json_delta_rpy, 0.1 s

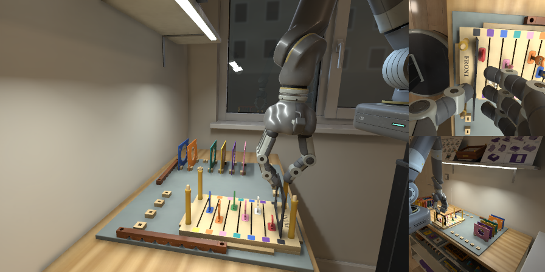R 448 106 158, 4 -4 -100, 97 -24 5, 12, tips 0 -17 176, 30 18 178, 0 19 178, -30 18 178. Base. Camera 652 612 361, -3 -98 -21, -100 3 1

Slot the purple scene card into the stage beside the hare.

{"arm": {"position": {"x": 1.9, "y": -15.3, "z": 0.3}}}
